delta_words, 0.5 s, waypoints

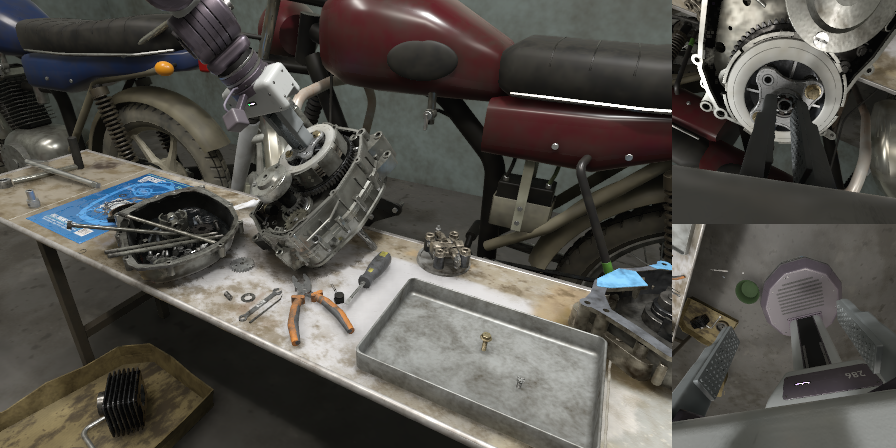R 7 -87 31, 0 100 0, 28 0 -96, 104. L -52 220 689, 54 80 27, -74 29 61, 15. Camera 406, 0 47 88, 100 0 0

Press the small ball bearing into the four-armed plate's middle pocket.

R right 2 away 4 tipaway 0 L left 12 up 29 near 24 cw 1 tipleft 1 open 1
